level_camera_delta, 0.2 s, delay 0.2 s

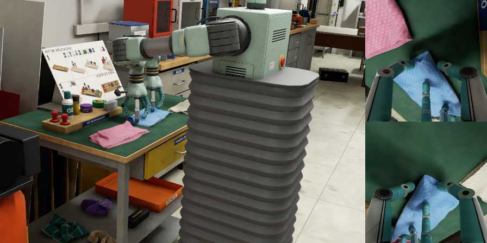R -105 561 1917, 5 100 -3, 93 -5 -36, 54, tips 0 -35 147, 30 17 147, -30 18 147. L -159 560 1759, 4 100 -3, -93 5 36, 54, tips 0 35 147, 30 -18 147, -31 -18 147. Base. Camera 1382, 2 31 95, 100 -6 0

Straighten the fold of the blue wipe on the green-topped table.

R500508500500500500499t500500500i500500500m500500500 L500508500500500500499t500499500i500500500m500500500 B500500500
